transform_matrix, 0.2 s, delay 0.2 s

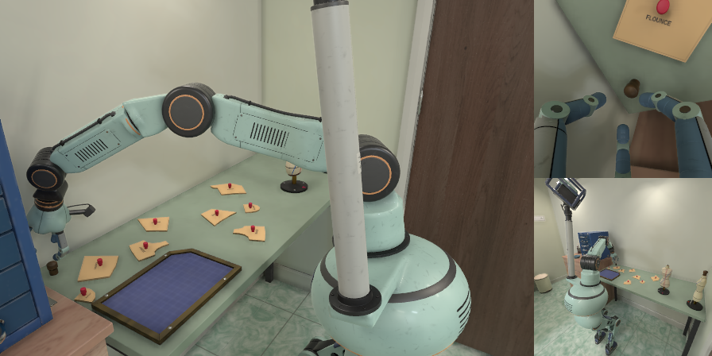R 640 352 80, 37 1 -93, -52 83 -20, 49, tips 0 -33 147, 28 16 147, -28 16 147. Base. Camera -294 755 631, 51 -77 -39, -83 -56 0
matrix: -0.771 -0.520 0.367 0.640 -0.556 0.831 0.009 0.352 -0.310 -0.197 -0.930 0.080; gripper: 0.049; thumb: 0.000 -0.033 0.147; index: 0.028 0.016 0.147; middle: -0.028 0.016 0.147
base: 0.000 0.000 0.000

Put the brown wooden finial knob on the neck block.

matrix: -0.765 -0.525 0.373 0.642 -0.560 0.829 0.019 0.351 -0.319 -0.195 -0.928 0.063; gripper: 0.050; index: 0.029 0.017 0.146; middle: -0.029 0.017 0.147
